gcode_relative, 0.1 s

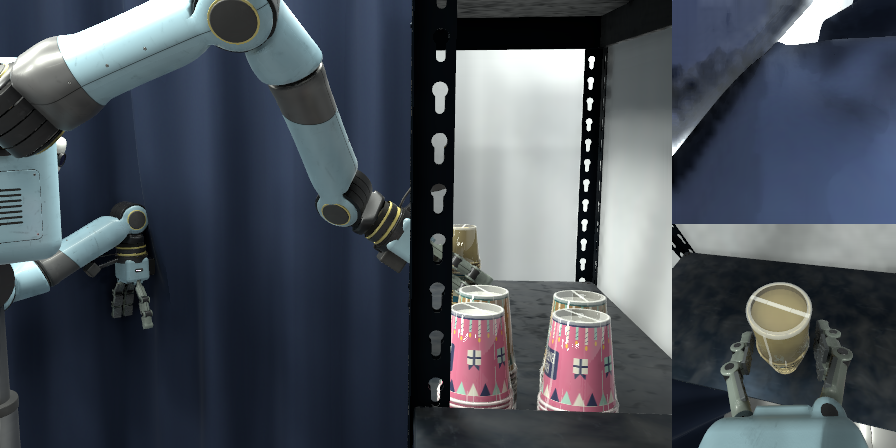R 544 -572 1207, 69 -44 -57, -54 -84 0, 76. L 387 241 1001, 1 0 -100, 0 -100 0, 104. Camera -315 -1301 1461, 63 76 -15, 77 -64 0

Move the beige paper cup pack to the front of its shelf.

T1 G91 G1 X-5.4 Y3.7 Z2.9 A0.0 B0.0 C-0.5 S103.6
T2 G91 G1 X-13.2 Y-4.6 Z-10.1 A-1.2 B-1.1 C0.5 S104.0
